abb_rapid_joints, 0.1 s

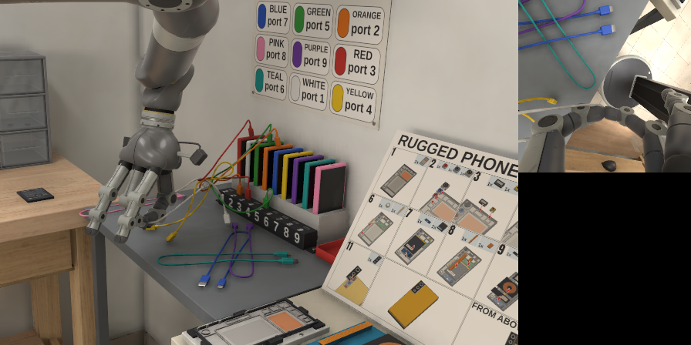R joints 67 83 65 117 121 -90 65, 440 -104 73, -24 -3 -97, -96 -14 24, 0, tips 0 -12 159, 30 103 172, 0 7 161, -30 103 173. Torso joints 916. Base. Camera -263 -810 473, 80 53 -29, 56 -83 4
MoveAbsJ [66.6,83.2,65.4,116.8,120.9,-90.1,65.2], vmax, fine, tool0;
g_MoveTo 0.0;
Set_thumb [0.0,-11.8,158.7];
Set_index [30.3,102.7,172.3];
Set_middle [0.0,7.3,161.0];
Set_ring [-30.3,102.7,172.6];
Set_torso [916.1];
Set_base [0.0,0.0,0.0];

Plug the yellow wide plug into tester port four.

MoveAbsJ [66.7,85.2,64.7,116.3,117.1,-88.8,65.3], vmax, fine, tool0;
Set_thumb [0.0,-7.6,156.4];
Set_index [30.3,102.6,172.4];
Set_middle [0.0,1.4,157.9];
Set_ring [-30.3,102.7,172.7];
Set_torso [917.9];
